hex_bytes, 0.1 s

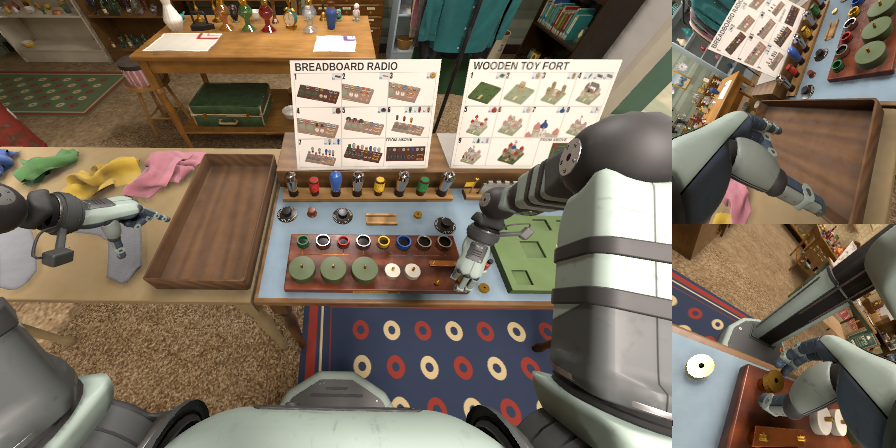R 310 583 263, 0 100 1, -46 1 -89, 33, tips 13 16 105, 20 62 105, 6 62 105, -9 34 55. L -380 421 283, 0 100 0, -52 0 -86, 61, tips 12 11 103, 13 -89 104, 5 -36 62, -9 -34 55. Base. Camera 1396, 0 80 59, 100 0 0

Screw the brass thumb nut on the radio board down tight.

7F67FF7FD7ED81178F9698008008008008008008008008008008008007F98048038008008003D2800800800800800800800800800800800800800800800
